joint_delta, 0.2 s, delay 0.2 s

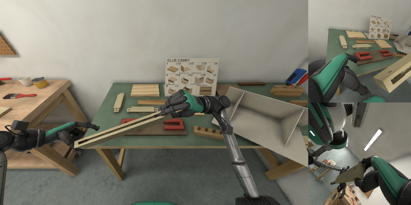R joints 15 13 -5 109 120 -89 -74, 339 -31 297, -11 92 -39, -31 34 89, 23, tips 13 28 123, 25 77 125, 6 55 120, -10 43 56, -22 42 51. L joints -12 16 35 124 75 -93 10, 338 271 150, -11 -75 -66, -99 7 8, 96, tips 15 12 123, 24 -105 125, 6 -106 126, -10 -40 66, -21 -39 60. Torso joints 343. Base. Head 0 39. Camera 102 1 559, 75 0 -66, 0 -100 0

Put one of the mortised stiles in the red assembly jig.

R543493481419508481462484t508538482i495471493m500500500r500500500l500500500 L603540447545538486559474t499483501i500518501m500518500r500500500l500500500 B500500500 E500500
